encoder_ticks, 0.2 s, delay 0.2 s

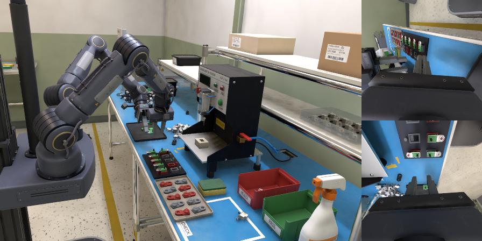R joints -23 50 9 88 -13 43 -56, 471 85 119, 0 31 -95, -100 -6 -2, 26. L joints 41 41 29 107 15 45 -28, 430 151 98, 1 -77 -64, 0 64 -77, 1. Torso joints 499. Base. Camera 139 -1120 622, 32 88 -34, 94 -33 5
1791,2622,2152,3051,1904,2543,1410,26,2511,2514,2381,3269,2214,2556,1734,1,499,0,0,2048

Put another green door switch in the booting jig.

1942,2641,2340,3095,1792,2481,944,26,2524,2546,2409,3269,2249,2553,1718,0,499,0,0,2048
